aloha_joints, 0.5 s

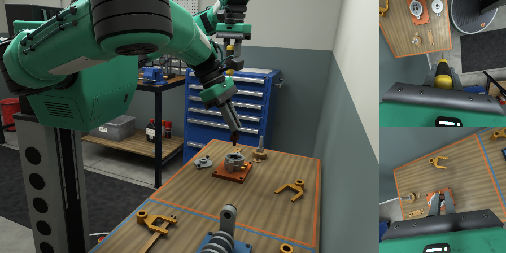R joints 109 26 -103 122 71 -81 115, 532 -47 163, 50 -1 -86, -26 -96 -14, 11. L joints 119 49 -91 115 -64 101 131, 469 214 304, 0 0 -100, -89 46 0, 29. Torso joints 606. Base. Camera 616 -777 398, -26 91 -32, 96 29 4
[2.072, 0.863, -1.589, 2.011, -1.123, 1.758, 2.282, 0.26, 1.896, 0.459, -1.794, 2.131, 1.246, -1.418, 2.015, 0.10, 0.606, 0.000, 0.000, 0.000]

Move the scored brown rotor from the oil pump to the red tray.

[2.072, 0.863, -1.589, 2.011, -1.124, 1.759, 2.281, 0.00, 1.921, 0.909, -1.699, 2.251, 1.348, -1.300, 2.071, 0.00, 0.607, 0.000, 0.000, 0.000]
